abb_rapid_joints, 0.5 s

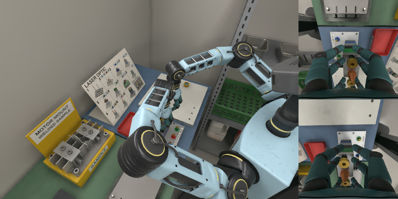R joints 115 7 -105 81 -64 83 48, 465 24 168, -1 0 -100, -93 -35 1, 16, tips 19 -16 131, 19 16 131, -19 15 131, -19 -28 133. L joints 136 39 -126 114 -60 74 81, 420 140 169, 0 0 -100, 93 36 0, 16, tips 19 16 131, 19 -16 131, -19 -15 131, -19 28 134. Torso joints 657. Base. Camera 105 496 825, 51 -46 -72, -67 -74 0
T_ROB_R: MoveAbsJ [114.9,7.4,-105.2,81.3,-63.9,83.3,48.2], vmax, fine, tool0;
T_ROB_R: g_MoveTo 16.2;
T_ROB_R: Set_thumb [18.6,-16.4,131.4];
T_ROB_R: Set_index [18.6,16.0,131.2];
T_ROB_R: Set_middle [-18.6,15.2,131.0];
T_ROB_R: Set_ring [-18.6,-27.8,133.2];
T_ROB_L: MoveAbsJ [135.9,38.9,-125.6,114.5,-59.7,74.0,81.3], vmax, fine, tool0;
T_ROB_L: g_MoveTo 16.3;
T_ROB_L: Set_thumb [18.7,16.2,131.1];
T_ROB_L: Set_index [18.6,-16.4,131.2];
T_ROB_L: Set_middle [-18.6,-15.4,130.6];
T_ROB_L: Set_ring [-18.6,28.3,133.6];
Set_torso [657.1];
Set_base [0.0,0.0,0.0];

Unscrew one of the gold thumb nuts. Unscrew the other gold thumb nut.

T_ROB_R: MoveAbsJ [113.7,3.4,-104.8,75.3,-63.7,84.4,46.0], vmax, fine, tool0;
T_ROB_R: g_MoveTo 15.6;
T_ROB_R: Set_thumb [18.8,-15.5,130.7];
T_ROB_R: Set_index [18.6,16.4,131.6];
T_ROB_R: Set_middle [-18.6,15.4,131.1];
T_ROB_R: Set_ring [-18.6,-15.7,130.8];
T_ROB_L: MoveAbsJ [135.6,41.1,-126.6,113.1,-60.4,75.4,78.2], vmax, fine, tool0;
T_ROB_L: g_MoveTo 15.7;
T_ROB_L: Set_thumb [18.6,15.8,131.3];
T_ROB_L: Set_index [18.6,-16.0,130.8];
T_ROB_L: Set_middle [-18.6,-15.5,130.5];
T_ROB_L: Set_ring [-18.6,15.4,130.2];
Set_base [-1.0,0.6,0.1];
